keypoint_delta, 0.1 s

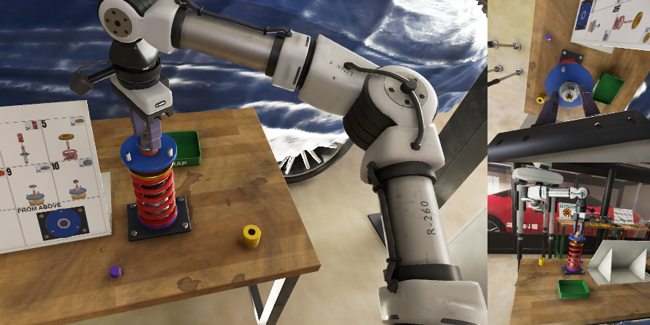R -132 435 459, 0 100 0, -69 0 73, 38. Camera 1446, 7 73 68, 99 -10 0

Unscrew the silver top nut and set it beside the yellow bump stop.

R500500500482500518518500480
